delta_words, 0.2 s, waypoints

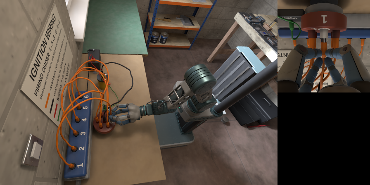R -48 736 318, -96 25 -12, -9 -68 -73, 14, tips 0 -18 156, 19 0 155, 0 14 158, -16 0 158. Base. Camera 1715, 11 83 55, 99 -14 0

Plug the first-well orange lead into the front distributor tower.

R down 19 away 1 tipright 1 close 14t500501500i496500498m500489495r510500495 B500500500
